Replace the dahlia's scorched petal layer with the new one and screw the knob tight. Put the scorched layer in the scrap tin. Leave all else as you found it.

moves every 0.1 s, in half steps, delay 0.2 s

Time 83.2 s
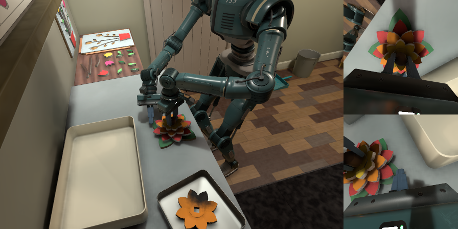C543 R467673424502572431400498496000e496632531 L493664416499600500431500428029e564606393

L498500499500606500500
L498500499500606500500
L499502502500606500500
L499502502500606500500
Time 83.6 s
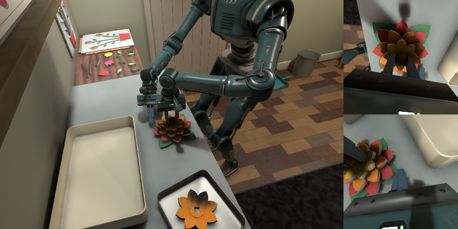C543 R467673424501572431400498496000e496632531 L492664416500600501400500498029e564603392

L499500502500604500500
L498500499500604500500
L498502499499606502500
L498502499500606503500
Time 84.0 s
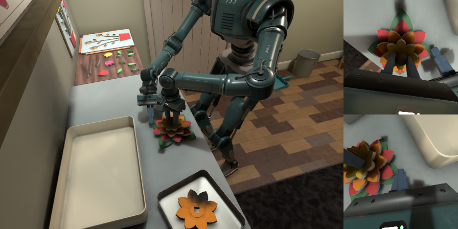C543 R467673424501572431400498496000e496632531 L493664416500600501428500570029e563602391

L497500500500606500500
L497500500500606500500
L499500502500606503500e501486496
L500502500500606503500
